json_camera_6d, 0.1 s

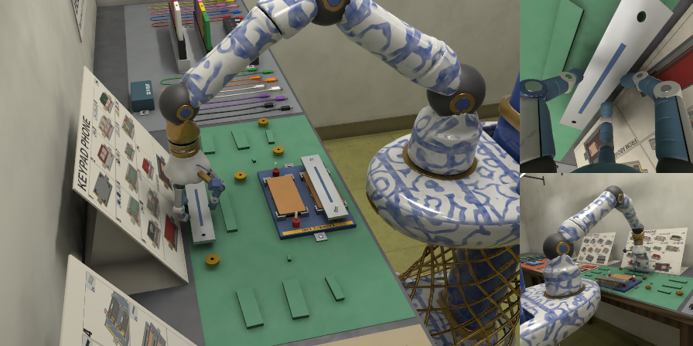R -143 72 1107, 1 79 62, -98 14 -15, 49, tips 0 -41 147, 25 15 146, -24 14 146. Base. Camera 768, -1 -79 -62
{"arm": {"position": [-0.143, 0.072, 1.107], "rotation": [0.207, 0.602, -0.771, -0.978, 0.139, -0.154], "gripper": 0.049, "thumb": [0.000, -0.041, 0.147], "index": [0.025, 0.015, 0.146], "middle": [-0.024, 0.014, 0.146]}, "base": [0.000, 0.000, 0.000]}

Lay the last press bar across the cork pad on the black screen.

{"arm": {"position": [-0.132, 0.052, 1.094], "rotation": [0.052, 0.621, -0.782, -0.998, 0.048, -0.028], "gripper": 0.034, "thumb": [0.000, -0.030, 0.144], "index": [0.024, 0.008, 0.144], "middle": [-0.023, 0.007, 0.144]}, "base": [0.000, 0.000, 0.000]}
